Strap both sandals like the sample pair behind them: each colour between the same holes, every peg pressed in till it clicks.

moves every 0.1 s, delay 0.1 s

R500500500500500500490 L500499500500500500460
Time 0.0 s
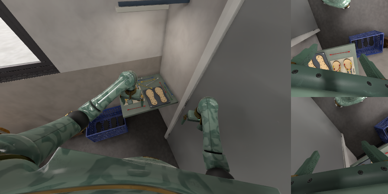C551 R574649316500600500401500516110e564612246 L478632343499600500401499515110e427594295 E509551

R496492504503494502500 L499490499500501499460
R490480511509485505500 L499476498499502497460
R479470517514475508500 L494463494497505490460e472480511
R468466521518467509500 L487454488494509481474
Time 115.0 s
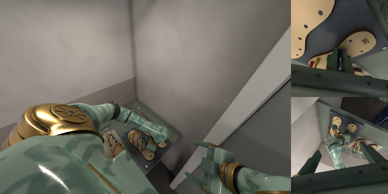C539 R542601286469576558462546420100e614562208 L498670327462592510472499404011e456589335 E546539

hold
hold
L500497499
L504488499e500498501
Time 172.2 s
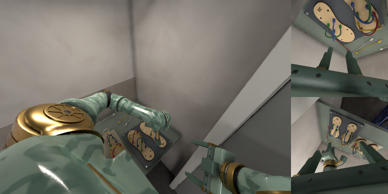C539 R542601286469576558462546420100e614562208 L508627340495587549404483522035e448577342 E546539

L445493527503522522500
L443500524501518522500
L442505521499515522500
L442508520497512521500
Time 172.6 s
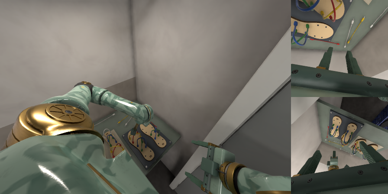C539 R542601286469576558462546420100e614562208 L485624351484583554425454548035e429565342 E546539

L443510518495510521500
L442512515493509520500
L442513514492509519500
L442513512491508518500
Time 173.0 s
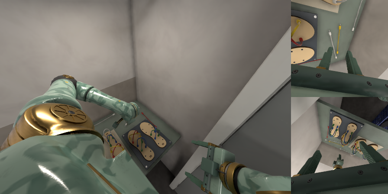C539 R542601286469576558462546420100e614562208 L460629358468580551450440563035e415555337 E546539

L443515510489506518500
L443516509488505517500
L442517507487505516500
L442517505485505515500
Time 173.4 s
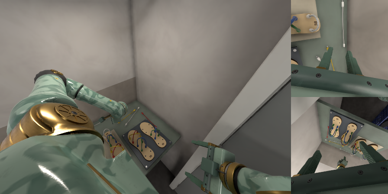C539 R542601286469576558462546420100e614562208 L435636362452577541472442576035e408547333 E546539

L443518504484504514500
L443520503483504513500
L444522501483503512500
L446523500482503510500
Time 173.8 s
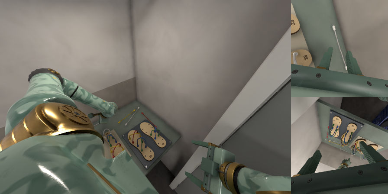C539 R542601286469576558462546420100e614562208 L410644364438574526487458590035e406545332 E546539

L449523499482503509500
L459522498484502507500
L469519497486501506500
L476518497488501504500
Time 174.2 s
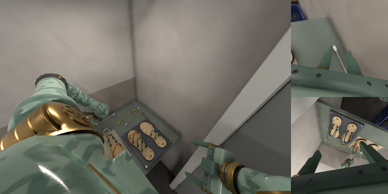C539 R542601286469576558462546420100e614562208 L390654364430571510494481598035e407550332 E546539

L480519497489501503500
L485521496490500503500
L489520496492500502500
L495512498496501501500
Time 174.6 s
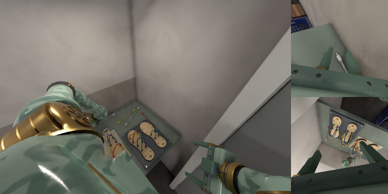C539 R542601286469576558462546420100e614562208 L382662363426568499495497600035e411559333 E546539

hold
L500500500500500500500
hold
hold
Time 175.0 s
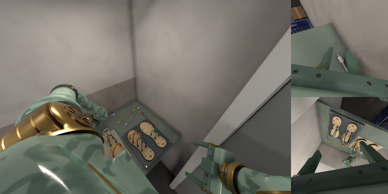C539 R542601286469576558462546420100e614562208 L381664363426567498496499600035e413563333 E546539

L502508504500499500500e509509503
L503517507
L503519506500499500500
L501517503
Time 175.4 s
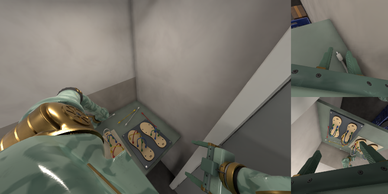C539 R542601286469576558462546420100e614562208 L381669365426567497495499600035e416567334 E546539

L500513501
L500510499500500500500
hold
hold
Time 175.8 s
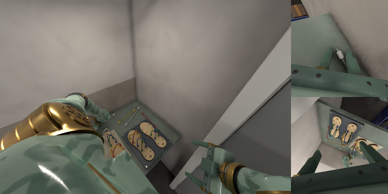C539 R542601286469576558462546420100e614562208 L381674366426567496494499600035e420574333 E546539

hold
L501503500500500499465
hold
hold
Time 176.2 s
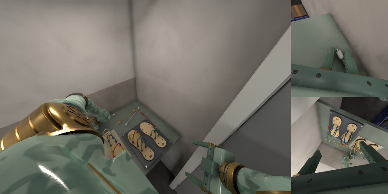C539 R542601287469576558462546420100e614562208 L381674366426567496494499600013e420574334 E546539

hold
hold
hold
hold
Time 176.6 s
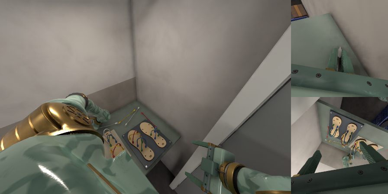C539 R542601286469576558462546420100e614562208 L382674366426567496494499600011e420574334 E546539

hold
L499491500
L500477501
L504460500501500499500
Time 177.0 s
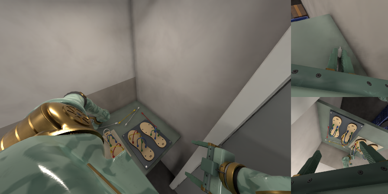C539 R542601286469576558462546420100e614562208 L382671365426567496494499600011e419572333 E546539

L511449498503500498500
L520446497508500494500
L528448495512498491500
L537454493515495488500
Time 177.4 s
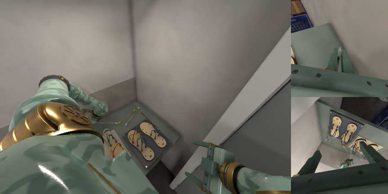C539 R542601286469576558462546420100e614562208 L388651364431572502494491599011e409552333 E546539

L544460491517491486500
L550468490518485485500
L554475488518478484500
L557482488517473484500
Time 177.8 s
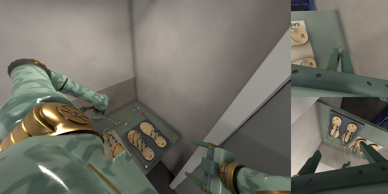C539 R542601286469576558462546420100e614562208 L408636360445583512473469591011e402535328 E546539

L557487488515471485500
L558492487512471485500
L560495486511472484500
L560498486510473483500
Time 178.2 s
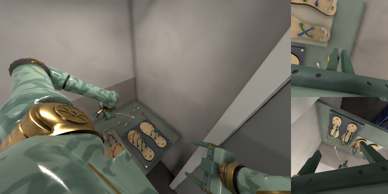C539 R542601286469576558462546420100e614562208 L432631355460591511432463564011e402535328 E546539

L559501486509475482500
L559504485509478482500
L559506485510481482500
L558508485511484482500
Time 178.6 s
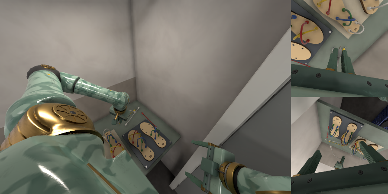C539 R542601286469576558462546420100e614562208 L458632349480597514408476530011e406542332 E546539

L558509485512487482500
L558511485514491484500e528537513
L557514485515494486500e535542513
L557516485516497488500
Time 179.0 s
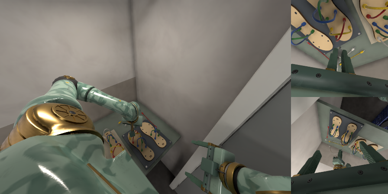C539 R542601286470576558462546420100e614562208 L483636343499595530401496511011e415555337 E546539

L556519484517499490500
L554523484518502493500
L550526485518504496500
L542527488515505499500
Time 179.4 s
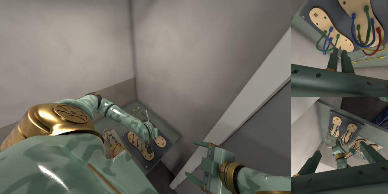C539 R542601286470576558462546420100e614562208 L506646336511585552401505512011e435578338 E546539

L532527490512506501500
L521525493509508502500e525517490
L514522495506509502500
L508522498504507501500
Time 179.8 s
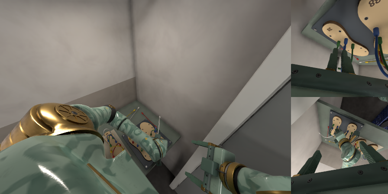C539 R542601286469576558462546420100e614562208 L519657333516575564402502522011e451592332 E546539

L505521498502504501500
L502513499
L500504499500501500500
L499500500
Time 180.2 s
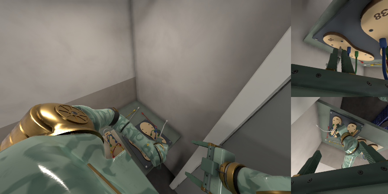C539 R542601286469576558462546420100e614562208 L521664332518574565404500527011e454595330 E546539

hold
hold
hold
L499505499500500499500
L499510499
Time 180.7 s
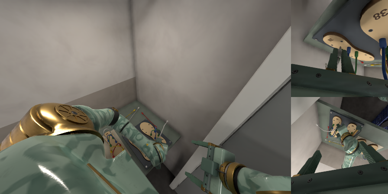C539 R542601286469576558462546420100e614562208 L521664332519574565404500528011e454595330 E546539

L499510498500500499500
L499507499
L499505499
L500504499
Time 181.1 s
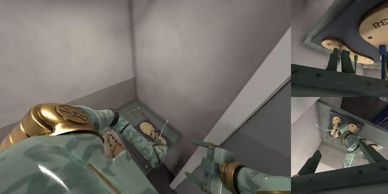C539 R542601286469576558462546420100e614562208 L521667332520573565404501528011e454596329 E546539

L500503499499500500500
hold
L500502500
hold
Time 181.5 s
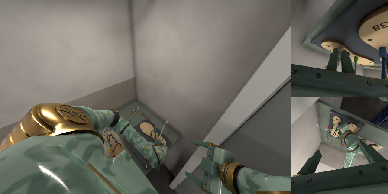C539 R542601286469576558462546420100e614562208 L521668332520573565404502528011e454596329 E546539

hold
hold
L500505500
L500508501e505500500
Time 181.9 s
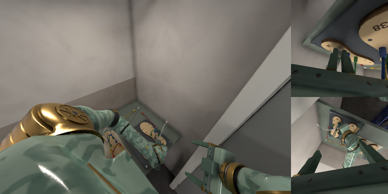C539 R542601286469576558462546420100e614562208 L521668332520573565404502528011e455596329 E546539

L500511501e505500500
L500512501
L500509501
hold
